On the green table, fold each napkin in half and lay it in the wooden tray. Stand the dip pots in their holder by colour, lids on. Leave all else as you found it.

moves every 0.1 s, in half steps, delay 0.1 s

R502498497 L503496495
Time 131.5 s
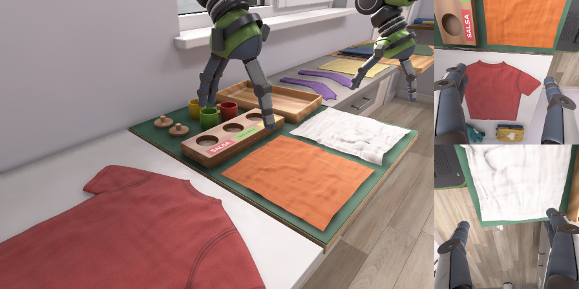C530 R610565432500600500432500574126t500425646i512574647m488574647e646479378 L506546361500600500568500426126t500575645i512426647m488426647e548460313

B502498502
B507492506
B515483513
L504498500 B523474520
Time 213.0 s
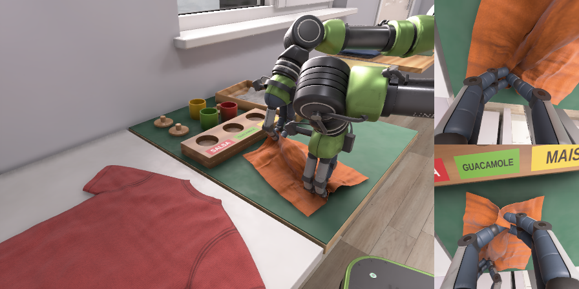C530 R535583403501600501572499570000t500494642i512504643m488505644e633521416 L549591361499600499569501572000t500507647i512495647m488496647e616524315

L501476498t500476486i500517491m500518491
L503464499t500467476i500525484m500527484
L503458499t500468476i500525484m500527483
L503464499t500471479
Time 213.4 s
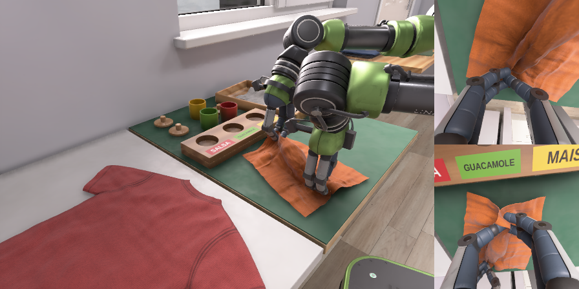C530 R535583403501600501572499570000t500494642i512504643m488505644e633521416 L549588361499600499569501572000t500500644i512499646m488500646e616524315

L502472501t500478483i500519488m500519488
L502484501t500483487i500514491m500514491
hold
Lt500515507i500489505m500487505
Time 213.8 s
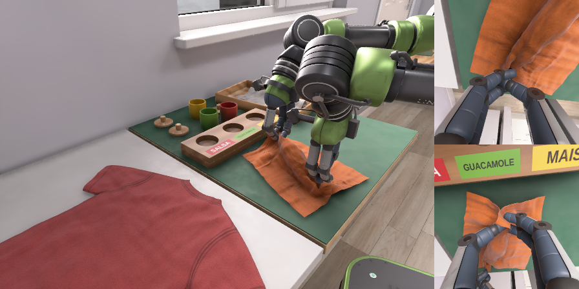C530 R535583403501600501572499570000t500494642i512504643m488505644e633521416 L549583361499600499569501572000t500491638i512507641m488509641e617524314

hold
Lm500489505
hold
Lt500510505
Lt500512505i500491504m500491504
Lm500490504
hold
Lt500512505m500490505
Li500491505
Lt500512504
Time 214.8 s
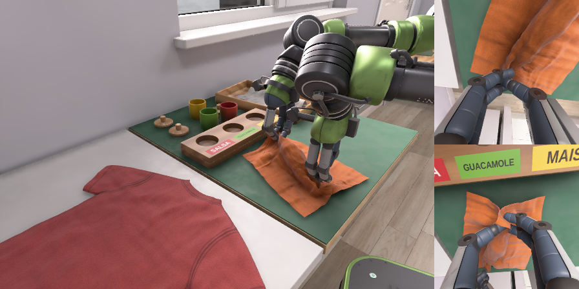C530 R535583403501600501572499570000t500494642i512504643m488505644e633521416 L549583361499600499569501572000t500494640i512504643m488505643e616524314

Lt500512504i500490505m500489505
Lt500512504i500489505
Li500489505m500489505
Lt500511504
hold
Lt500511504m500488506
Lt500510503i500488506
hold
Lt500510503i500488506
hold
Lt500509503i500488506m500487506
Lm500487506
Lt500511503i500486507m500486507
L504498500t500522504i500475508m500475508
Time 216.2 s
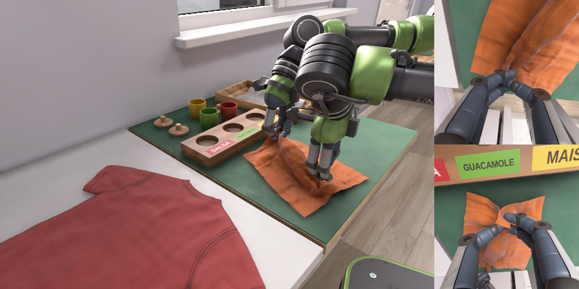C530 R535583403501600501572499570000t500494642i512504643m488505644e633521416 L549583361499600499569501572000t500497638i512508642m488508642e616524314

R504498497 L506498501t500535504i500461508m500466508
R505498496 L510498506t500537504i500455508m500460508
R504498493 L514498508501500498500t500538505
R504500493 L516500509t500532504
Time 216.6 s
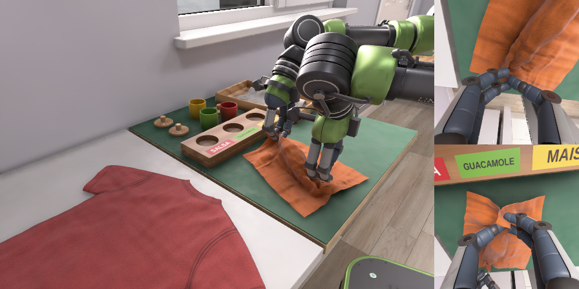C530 R535582402501600501572499570000t500494642i512504643m488505644e633521416 L550583361499600499569501572017t500521640i512483648m488490647e617524314

L517500507t500512501i500489499m500482500
R505500496 L515500506503500499500t500503501m500491499
Lt500499502
R504498497 Li500500499m500498499
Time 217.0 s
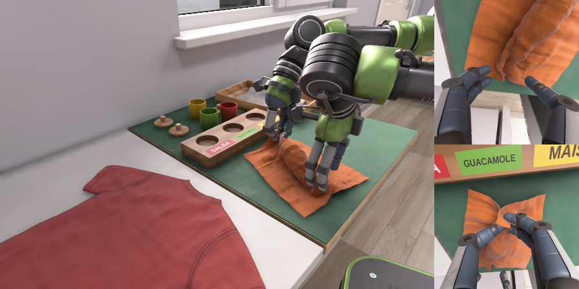C530 R535583402501600501572499570000t500494642i512504643m488505644e634521416 L552583362500600500569500572057t500539642i512464648m488465649e618524313

L503498502t500498502m500500499
Li500501499
hold
Lm500500499
Lt500499501
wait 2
R502498501 Lt500499501m500501500
hold
Lt500499500
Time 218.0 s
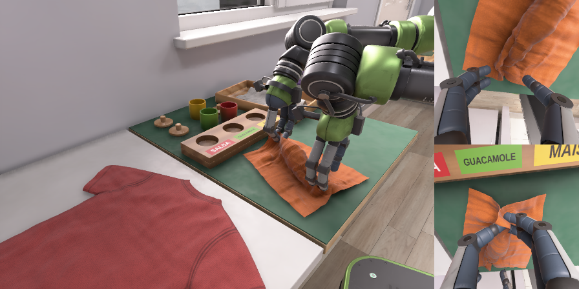C530 R535583402501600501572499570000t500494642i512504643m488505644e634521416 L552583363500600500569500572053t500536646i512465647m488466647e618523313

R502500501
hold
R502500501
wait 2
L503506499497500501500
L503514499495500504500
L503524499494500506500
L503532499493500508500i500501500
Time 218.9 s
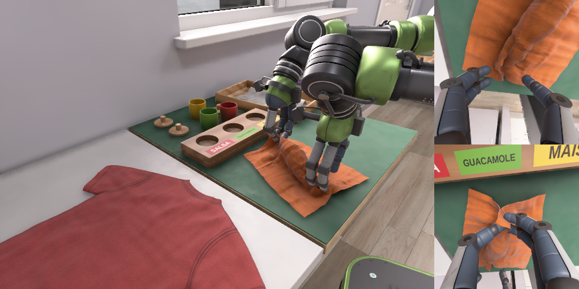C530 R535583402501600501572499570000t500494642i512504643m488505644e634521416 L552584363500600500569501572052t500535645i512465647m488466647e618523313

L503534502
L502532501
L502524501
L503516499
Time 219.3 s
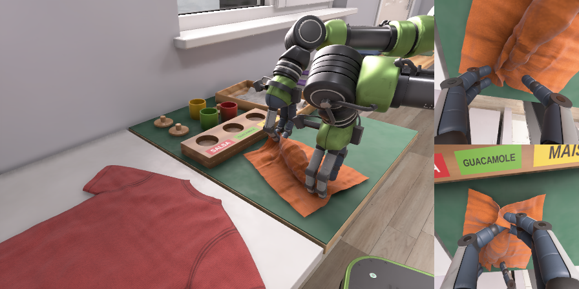C530 R535583402501600501572499570000t500494642i512504643m488505644e634521416 L552589363497600497569505572052t500535645i512466647m488466647e618523313

L503508499
L503504499
hold
hold
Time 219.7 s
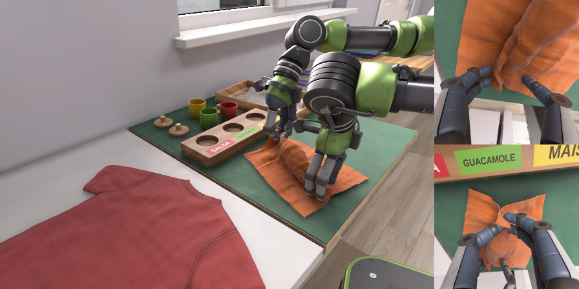C530 R535583402501600501572499570000t500494642i512504643m488505644e634521416 L552591363497600497569505572052t500535645i512466647m488466647e618523313

L501502498t500494501i500508500m500507500
L499502497t500489501i500513500m500512500
L497502496t500488500i500513499m500513499
L497502494t500501499i500513499m500513499
L495502493t500492498i500506499m500505499
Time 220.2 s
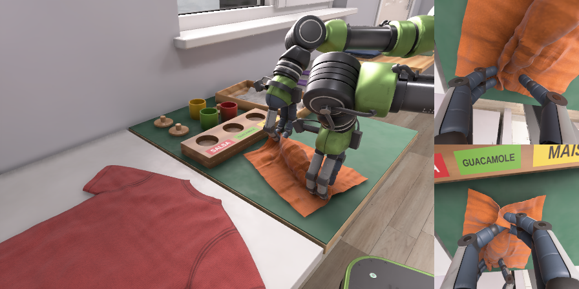C530 R535583402501600501572499570000t500494642i512504643m488505644e634521416 L552591363497600497569504572034t500528646i512478647m488477647e618523313

L497502494498500499500t500478493i500514495m500513496
L497502494t500466486i500520491m500520491
L498500495t500468484i500523489m500523490
L498498495500500500500t500480489i500518492m500518492
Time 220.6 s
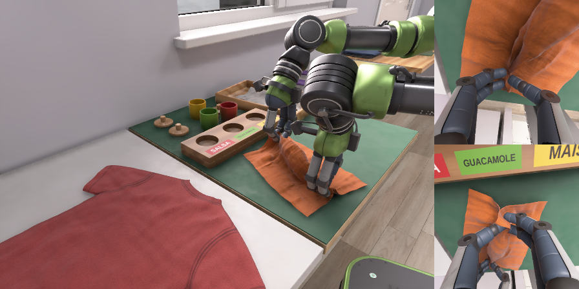C530 R535583402501600501572499570000t500494642i512504643m488505644e634521416 L551591362497600497569504572000t500506638i512494641m488493642e618524313

Lt500485493i500515494m500515494
L497498496i500514494
L497500496t500485493i500513494m500514494
L497500496501500498500t500487494i500512495m500512495
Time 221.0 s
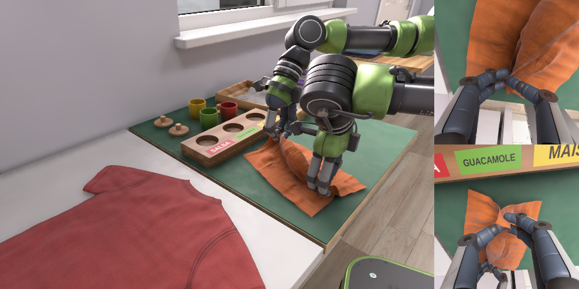C530 R535583402501600501572499570000t500494642i512504643m488505644e634521416 L551591361497600497569504572000t500506639i512495642m488494643e618524313

L497500496t500490496i500510496m500510496
L497500496t500492498i500508498m500508498
L497500496t500495499i500506498m500506498
Lt500497500i500504499m500504499
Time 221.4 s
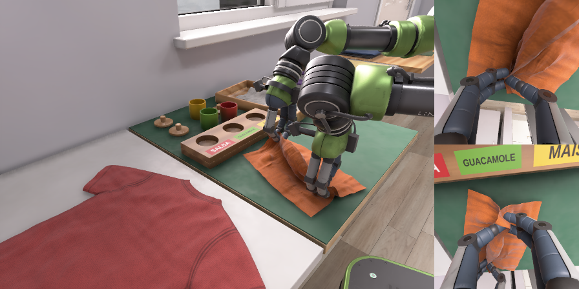C530 R535583402501600501572499570000t500494642i512504643m488505644e634521416 L550591361498600497569503572000t500507640i512495644m488493644e617524314

Lt500499501i500502500m500502500
Lt500502502i500500501m500500501
L501502498t500503502i500499500
Lt500503502i500499500m500500501
Lt500503502i500499501m500499501
Lt500503502i500499501
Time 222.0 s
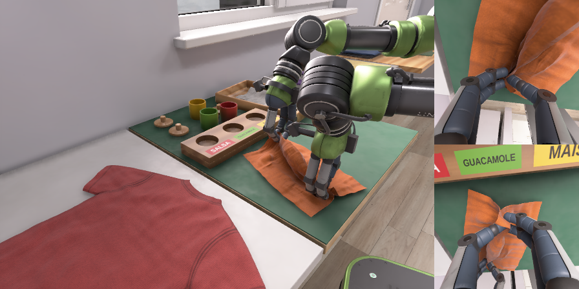C530 R535583402501600501572499570000t500494642i512504643m488505644e634521416 L550591360498600497569503572000t500509643i512494645m488493645e617524314

Lm500499500
Lt500502501
hold
Lt500499500i500502500m500501500
L501500498502500501500t500489495i500509496m500509496
L499500497t500479488i500518491m500518491
L497500496t500473482i500523487m500523487
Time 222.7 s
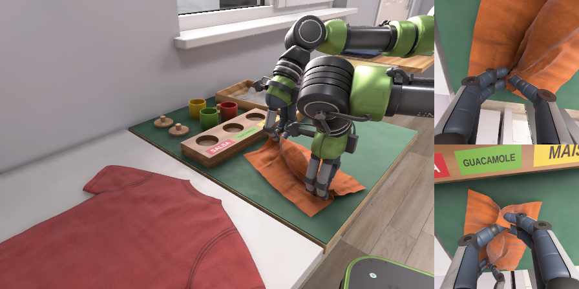C530 R535583402501600501572499570000t500494642i512504643m488505644e634521416 L550591360498600497569503572000t500509644i512495645m488493645e617524314

L496498495m500522488
L497498496501500498500t500475484
hold
L501494498
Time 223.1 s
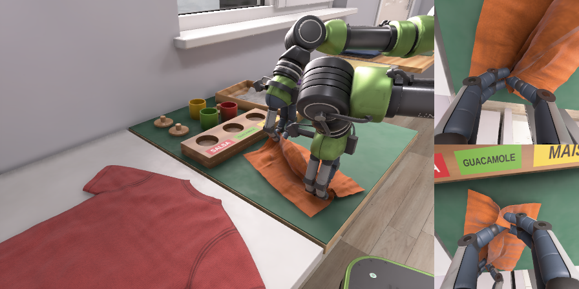C530 R535583402501600501572499570000t500494642i512504643m488505644e634521416 L549591360498600498569503572000t500507642i512496645m488494645e617524314

L503490499
L503478499
L503470499
L502462501
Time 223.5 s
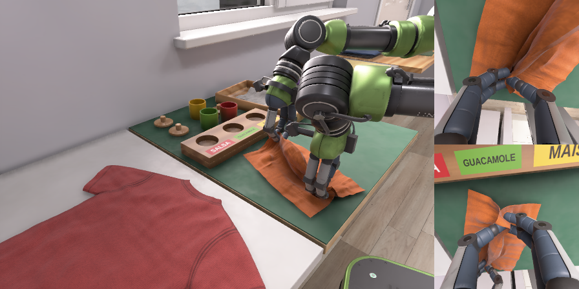C530 R535583402501600501572499570000t500494642i512504643m488505644e634521416 L549590359499600498569502572000t500507642i512496645m488494645e617524314

L502460501
L500466500
L501474498
hold
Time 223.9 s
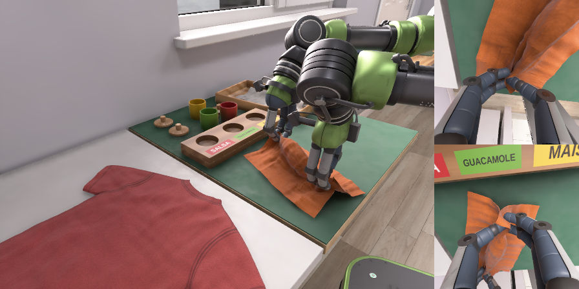C530 R535583402501600501572499570000t500494642i512504643m488505644e634521416 L549584359499600498569502572000t500507642i512497645m488494645e617524314

hold
hold
L502498501
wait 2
R503488499 L502490501499498502500
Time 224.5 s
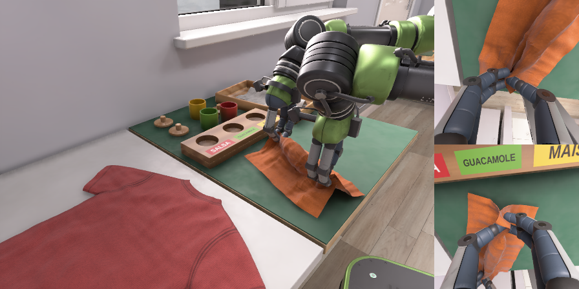C530 R535583402501600501572499570000t500494642i512504643m488505644e634521416 L549583359499600498569502572000t500507642i512497645m488494645e617524314

R503476499502500501500 L503476499501496503500
R503450499503498504500 L503452499503492504500
R502428501504498505500 L504428500504490505500
R501408510504498505500 L505410512506486506500
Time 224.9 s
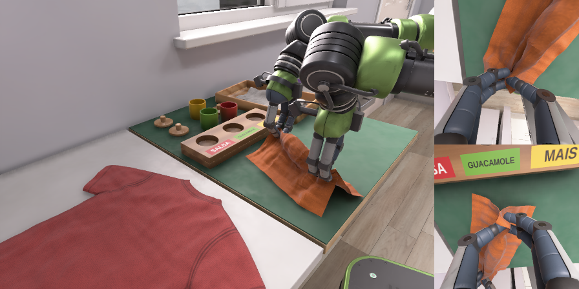C530 R535578402500600502572499570000t500494642i512504643m488505644e634522416 L549578359498600499567502574000t500507642i512497645m488494645e618524314

R499398522506498506500 L504400525508486507500
R496400548506496506500 L504402550508488507500
R493410570505496507500 L503410575508492509500
R489424593505496507500 L504424599507496508500
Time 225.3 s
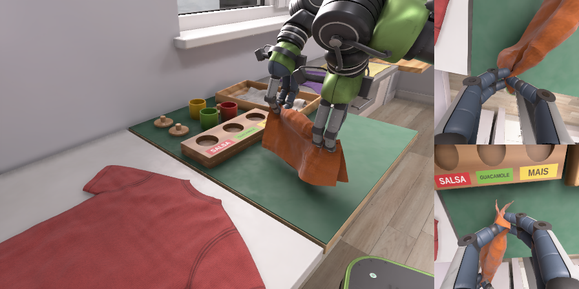C530 R535563406496600505570499571000t500494642i512504643m488505644e635522416 L549563364494600502562502579000t500507642i512497645m488494645e619523313

R487438608505496507500 L505438618507500508500
R487454621506496506500 L506454632508504507500
R485468629506498506500 L508468640509506508500
R483480635506498506500 L507482646509508508500
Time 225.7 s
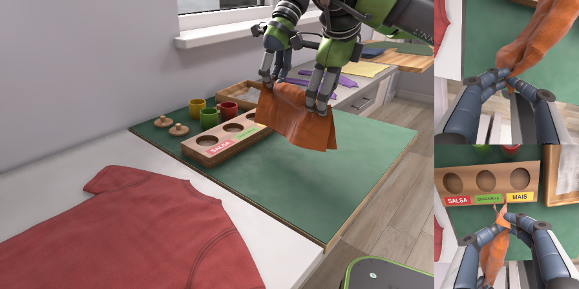C530 R532554423492599507569500572000t500494642i512504643m488505644e632521419 L549554382489599505562502579000t500507642i512497645m488494645e611524315

R484490638506498506500 L508490649509508508500
R483496640506496506500 L506496653508508507500
R485498641508496507500 L506498653508508507500
R484498638508496507500 L507498651508508507500
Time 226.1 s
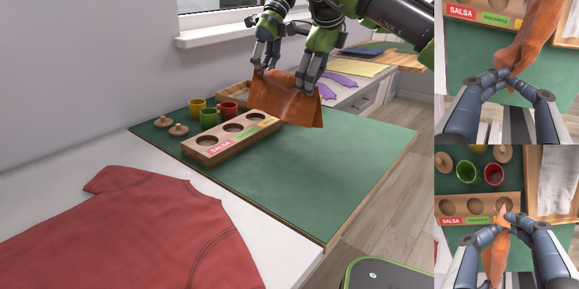C530 R529552444489599510568500573000t500494642i512504643m488505644e628519425 L550553406486598510565502576000t500507642i512497645m488494645e602524323

R486498635506498506500 L505498645509508508500
R486498627506498506500 L506498636510508506500
R487498617506498506500 L504500626509506505500
R487498608506498506500 L504500615508504507500
